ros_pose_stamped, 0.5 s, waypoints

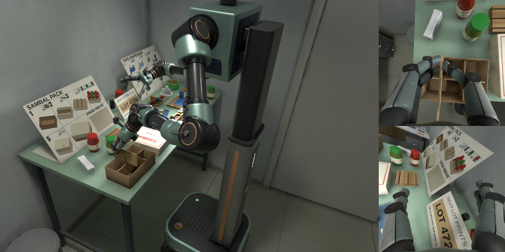R 609 -59 187, 32 88 -35, 89 -16 42, 126, tips 0 -75 146, 12 74 147, -12 74 147. L 333 349 137, 49 10 -86, 6 -99 -8, 0, tips 0 7 145, 12 -8 146, -12 -7 146. Base. Camera -348 1011 847, 39 -75 -54, -87 -49 6
right_pose: {position: {x: 0.6092, y: -0.0590, z: 0.1868}, orientation: {x: -0.545, y: -0.613, z: -0.533, w: 0.209}}
right_gripper: {position: 0.1261}
right_thumb: {thumb_x: 0.0000, thumb_y: -0.0749, thumb_z: 0.1456}
right_index: {index_x: 0.0115, index_y: 0.0736, index_z: 0.1467}
right_middle: {middle_x: -0.0115, middle_y: 0.0736, middle_z: 0.1467}
left_pose: {position: {x: 0.3328, y: 0.3488, z: 0.1366}, orientation: {x: -0.965, y: -0.020, z: -0.256, w: 0.048}}
left_gripper: {position: 0.0000}
left_thumb: {thumb_x: 0.0000, thumb_y: 0.0070, thumb_z: 0.1447}
left_index: {index_x: 0.0115, index_y: -0.0077, index_z: 0.1461}
left_middle: {middle_x: -0.0115, middle_y: -0.0074, middle_z: 0.1461}
base: {forward: 0.0000, left: 0.0000, turn_left: 0.000}

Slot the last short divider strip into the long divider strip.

right_pose: {position: {x: 0.6093, y: -0.0590, z: 0.1867}, orientation: {x: -0.545, y: -0.613, z: -0.533, w: 0.209}}
left_pose: {position: {x: 0.3327, y: 0.3488, z: 0.0975}, orientation: {x: -0.965, y: -0.021, z: -0.257, w: 0.052}}
left_thumb: {thumb_x: 0.0000, thumb_y: -0.0140, thumb_z: 0.1321}
left_index: {index_x: 0.0115, index_y: 0.0094, index_z: 0.1380}
left_middle: {middle_x: -0.0115, middle_y: 0.0096, middle_z: 0.1372}
